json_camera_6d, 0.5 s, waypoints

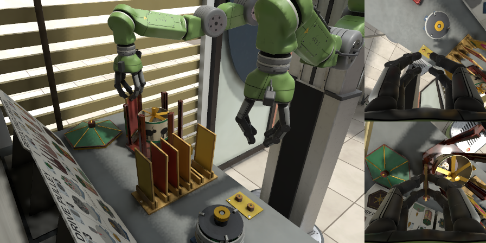R -180 -93 999, 1 87 50, 95 15 -27, 0, tips 18 -5 147, 18 9 146, -18 8 146, -18 -7 146. L 168 29 608, -1 87 50, -95 -16 25, 15, tips 18 16 147, 18 -15 146, -18 -15 147, -18 15 147. Base. Camera 610, 1 -87 -50
{"right": {"position": [-0.180, -0.093, 0.999], "rotation": [0.303, -0.479, 0.824, 0.953, 0.147, -0.265], "gripper": 0.000, "thumb": [0.018, -0.005, 0.147], "index": [0.018, 0.009, 0.146], "middle": [-0.018, 0.008, 0.146], "ring": [-0.018, -0.007, 0.146]}, "left": {"position": [0.168, 0.029, 0.608], "rotation": [-0.299, 0.472, -0.829, -0.954, -0.160, 0.253], "gripper": 0.015, "thumb": [0.018, 0.016, 0.147], "index": [0.018, -0.015, 0.146], "middle": [-0.018, -0.015, 0.147], "ring": [-0.018, 0.015, 0.147]}, "base": [0.000, 0.000, 0.000]}

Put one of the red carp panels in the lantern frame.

{"right": {"position": [-0.181, -0.078, 1.008], "rotation": [0.305, -0.474, 0.826, 0.952, 0.150, -0.265], "gripper": 0.000, "thumb": [0.018, 0.017, 0.134], "index": [0.018, -0.023, 0.127], "middle": [-0.018, -0.024, 0.126], "ring": [-0.018, 0.022, 0.127]}, "left": {"position": [0.168, 0.030, 0.607], "rotation": [-0.304, 0.469, -0.829, -0.953, -0.161, 0.258], "gripper": 0.016, "thumb": [0.018, 0.016, 0.147], "index": [0.018, -0.016, 0.146], "middle": [-0.018, -0.016, 0.147], "ring": [-0.018, 0.016, 0.147]}, "base": [0.000, 0.000, 0.000]}
